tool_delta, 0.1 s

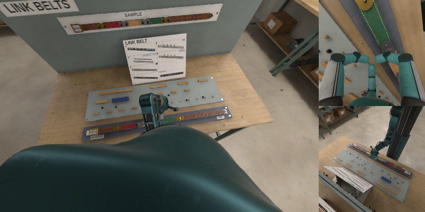R 3 698 314, 0 100 0, -77 0 -64, 16, tips 0 -16 137, 14 8 136, -14 8 136. Base. Head 19 62. Camera 743, 0 89 46, 100 0 0

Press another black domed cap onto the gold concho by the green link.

R473453500500500500500t500500500i500500500m500500500 B500500500 E499500
